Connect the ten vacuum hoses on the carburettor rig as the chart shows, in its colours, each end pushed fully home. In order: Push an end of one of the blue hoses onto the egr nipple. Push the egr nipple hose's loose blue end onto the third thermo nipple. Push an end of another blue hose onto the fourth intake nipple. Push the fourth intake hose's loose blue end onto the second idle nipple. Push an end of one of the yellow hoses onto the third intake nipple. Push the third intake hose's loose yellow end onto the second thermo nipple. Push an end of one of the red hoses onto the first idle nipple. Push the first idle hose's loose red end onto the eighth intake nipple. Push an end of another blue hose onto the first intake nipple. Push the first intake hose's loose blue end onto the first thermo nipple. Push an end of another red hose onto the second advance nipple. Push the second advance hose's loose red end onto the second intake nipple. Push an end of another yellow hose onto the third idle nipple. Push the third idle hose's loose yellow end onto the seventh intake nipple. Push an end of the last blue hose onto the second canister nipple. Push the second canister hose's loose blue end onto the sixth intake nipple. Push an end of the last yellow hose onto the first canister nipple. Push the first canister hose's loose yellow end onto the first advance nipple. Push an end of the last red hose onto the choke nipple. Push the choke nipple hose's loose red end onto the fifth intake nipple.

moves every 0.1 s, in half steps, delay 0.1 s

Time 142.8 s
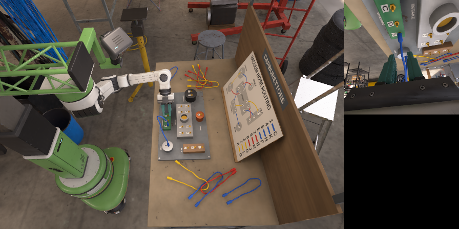C557 R471748407500581442600500500026e389715444

R499392502e516450531
R500392500e518452528
R498396499e518448528
R499398497e514424535
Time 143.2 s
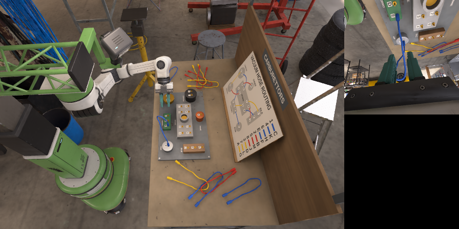C557 R471725407500581442600500500026e393705451

R501416498e507426530
R500452500e504456517
hold
hold
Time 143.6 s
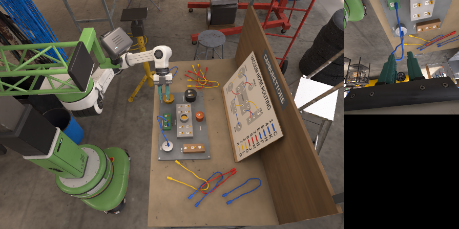C557 R471711407500581442600500500026e395692456

hold
B501500500
B506500500
B514500500
B522500500
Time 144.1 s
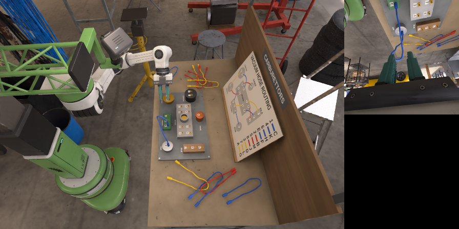C557 R472711407500581441600500500026e396692456

B529501500
B533501500
B536500500
B537500500
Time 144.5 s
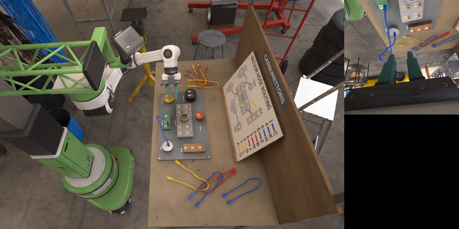C557 R486711407500581441600500500026e412692456

B535501500
B532501500
B527500500
B521500500
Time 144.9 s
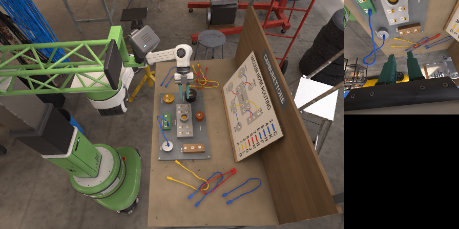C557 R499711408500581441600500500026e423692457

B513500500
hold
hold
hold
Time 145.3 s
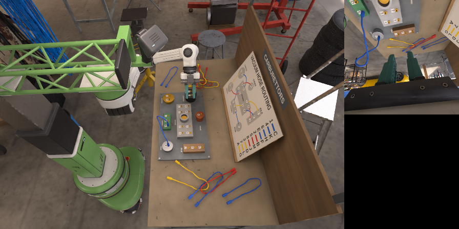C557 R506711407500581441600501500026e430692457

hold
hold
R500500496500500500504
R502506478501498503500
